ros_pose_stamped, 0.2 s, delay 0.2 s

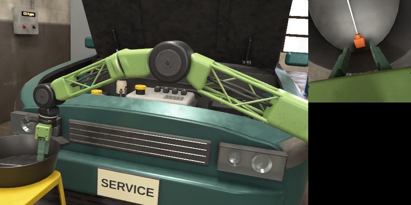R 1170 124 708, 13 6 -99, 46 -89 0, 54. Base. Camera 433 905 1193, 35 -90 -24, -92 -38 6
pose: {position: {x: 1.1702, y: 0.1239, z: 0.7078}, orientation: {x: -0.969, y: -0.236, z: -0.069, w: 0.015}}
gripper: {position: 0.0545}
base: {forward: 0.0000, left: 0.0000, turn_left: 0.000}

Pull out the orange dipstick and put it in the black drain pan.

pose: {position: {x: 1.1624, y: 0.1199, z: 0.7888}, orientation: {x: -0.954, y: -0.231, z: -0.186, w: 0.048}}
gripper: {position: 0.0904}
base: {forward: -0.0001, left: 0.0000, turn_left: 0.000}
